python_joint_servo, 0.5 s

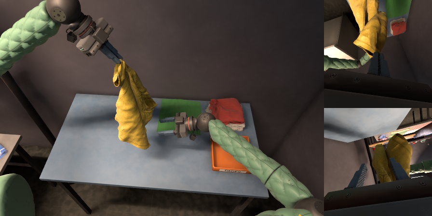R joints 62 73 -76 113 153 -49 92, 651 -262 211, 0 96 -28, -100 0 0, 60. L joints 96 23 -57 106 107 -86 -29, 629 -123 620, 0 -58 -81, 88 -39 28, 3. Torso joints 680. Base. Camera 44 -324 1097, 63 6 -77, 8 -100 -1
right.servo_j([1.077, 1.274, -1.335, 1.979, 2.670, -0.847, 1.605])
right.gripper.move(0.060)
left.servo_j([1.673, 0.394, -0.994, 1.844, 1.862, -1.502, -0.513])
left.gripper.move(0.003)
torso.move(0.680)
base.move(0.000, 0.000, 0.000)

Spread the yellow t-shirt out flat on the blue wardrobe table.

right.servo_j([1.105, 1.263, -1.385, 2.002, 2.642, -0.803, 1.612])
left.servo_j([1.655, 0.387, -0.979, 1.822, 1.907, -1.509, -0.627])
left.gripper.move(0.006)
